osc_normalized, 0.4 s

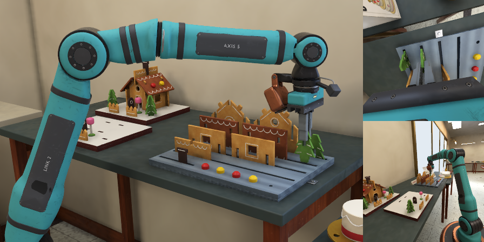R 710 -421 92, 0 0 -100, -97 -23 0, 7. Camera -232 -1210 474, 55 79 -27, 81 -58 -4

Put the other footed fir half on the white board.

[-0.002, -0.003, 0.370, 0.000, 0.000, 0.000, 0.86]
